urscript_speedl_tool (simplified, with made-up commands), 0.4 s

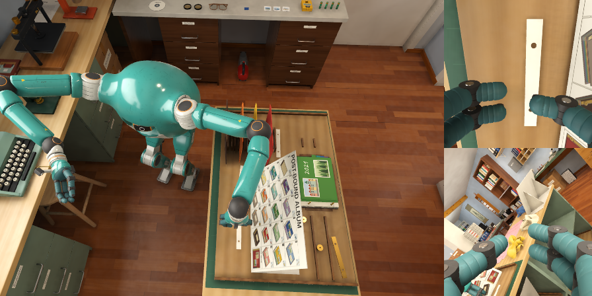R -539 928 309, 51 0 -86, -60 71 -36, 20, tips 0 -19 146, 12 18 147, -12 18 147. L 55 1128 258, -1 100 0, 100 1 -9, 20, tips 0 19 129, 12 -18 131, -12 -18 131. Base. Camera 2002, 0 88 48, 100 0 0

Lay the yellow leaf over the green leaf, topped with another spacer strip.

right: speedl(in_tool([0.000, 0.000, 0.000, 0.00, 0.00, 0.00]), a=5)
right: rq_move(215)
right: set_thumb([0.000, 0.000, 0.000])
right: set_index([0.000, 0.000, 0.000])
right: set_middle([0.000, 0.000, 0.000])
left: speedl(in_tool([-0.007, 0.031, 0.078, 0.00, 0.00, -0.07]), a=5)
left: rq_move(215)
left: set_thumb([0.000, 0.000, 0.000])
left: set_index([0.000, 0.000, 0.000])
left: set_middle([0.000, 0.000, 0.000])
set_base([0.000, 0.000, 0.000])
